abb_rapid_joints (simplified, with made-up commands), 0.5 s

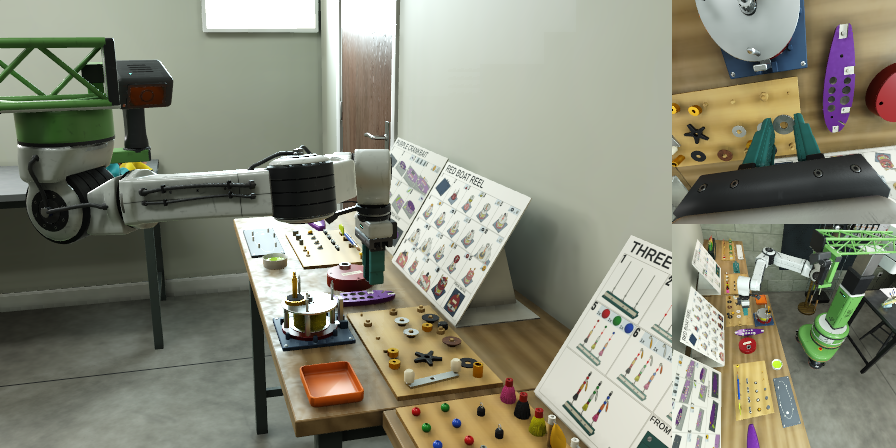R joints 37 96 -95 103 94 -83 71, 877 63 103, 1 0 -100, 9 100 0, 29. Torso joints 324. Base. Camera 373 -1070 564, 34 90 -27, 94 -35 -1
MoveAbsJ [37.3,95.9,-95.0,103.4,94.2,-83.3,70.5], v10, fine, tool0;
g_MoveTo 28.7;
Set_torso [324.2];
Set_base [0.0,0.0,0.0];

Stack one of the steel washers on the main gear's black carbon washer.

MoveAbsJ [47.2,102.1,-87.3,127.6,101.2,-85.0,86.9], v300, fine, tool0;
g_MoveTo 0.3;
